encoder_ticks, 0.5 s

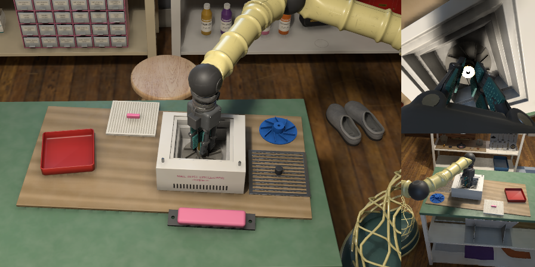R joints 100 17 86 85 99 89 -165, 793 86 83, 1 0 -100, -79 62 -1, 23. Torso joints 441. Base. Camera 717 1304 1332, 5 -71 -70, -100 -8 2
3185,2245,3022,3014,3173,3064,175,23,441,0,0,2048

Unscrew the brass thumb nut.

3185,2244,3022,3013,3174,3064,183,38,441,0,0,2048
